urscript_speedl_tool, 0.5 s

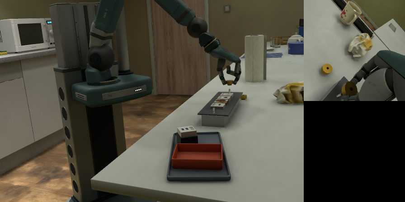R 278 232 1145, 0 100 0, 96 0 -27, 12, tips 15 28 124, 15 65 125, 6 44 63. Base. Camera 318, -2 24 97, 100 8 0

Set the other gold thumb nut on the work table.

speedl(in_tool([0.104, -0.020, 0.020, 0.00, 0.00, -0.21]), a=5)
rq_move(255)
set_thumb([-0.001, 0.004, 0.000])
set_index([0.000, -0.004, 0.000])
set_middle([0.000, 0.002, -0.001])
set_base([0.000, 0.000, 0.000])
